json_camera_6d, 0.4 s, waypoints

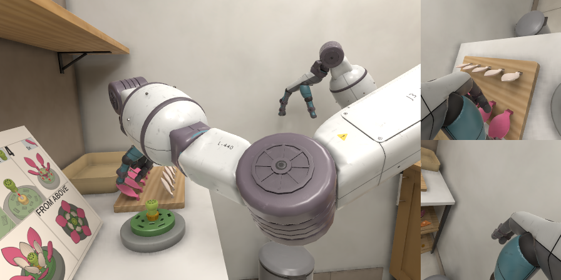R 357 -112 1073, 3 98 21, -66 -14 74, 119, tips 21 -14 152, 30 130 154, 6 130 155. L -229 108 748, -45 89 11, -38 -8 -92, 33, tips 21 -21 153, 21 -95 154, 9 -55 93. Base. Camera 1151, -2 -98 -21
{"right": {"position": [0.357, -0.112, 1.073], "rotation": [-0.753, 0.161, -0.638, -0.657, -0.144, 0.740], "gripper": 0.119, "thumb": [0.021, -0.014, 0.152], "index": [0.030, 0.130, 0.154], "middle": [0.006, 0.130, 0.155]}, "left": {"position": [-0.229, 0.108, 0.748], "rotation": [0.808, 0.454, -0.375, -0.385, -0.076, -0.920], "gripper": 0.033, "thumb": [0.021, -0.021, 0.153], "index": [0.021, -0.095, 0.154], "middle": [0.009, -0.055, 0.093]}, "base": [0.000, 0.000, 0.000]}

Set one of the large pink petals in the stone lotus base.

{"right": {"position": [0.356, -0.111, 1.072], "rotation": [-0.753, 0.164, -0.637, -0.657, -0.144, 0.740], "gripper": 0.119, "thumb": [0.021, -0.014, 0.152], "index": [0.030, 0.130, 0.154], "middle": [0.006, 0.130, 0.155]}, "left": {"position": [-0.236, 0.140, 0.753], "rotation": [0.797, 0.457, -0.396, -0.403, -0.087, -0.911], "gripper": 0.032, "thumb": [0.021, -0.021, 0.153], "index": [0.021, -0.095, 0.154], "middle": [0.009, -0.055, 0.093]}, "base": [0.000, 0.000, 0.000]}
